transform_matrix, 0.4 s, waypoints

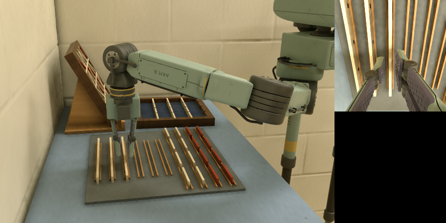R 758 -17 875, 0 0 -100, -98 19 0, 18. Base. Camera 956 851 1281, -33 -89 -32, -94 34 0
matrix: -0.187 -0.982 0.001 0.758 -0.982 0.187 -0.002 -0.017 0.002 -0.001 -1.000 0.875; gripper: 0.018
base: 0.000 0.000 0.000

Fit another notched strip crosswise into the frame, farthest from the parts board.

matrix: -0.187 -0.982 0.003 0.757 -0.982 0.187 -0.001 -0.018 0.000 -0.003 -1.000 0.854; gripper: 0.017
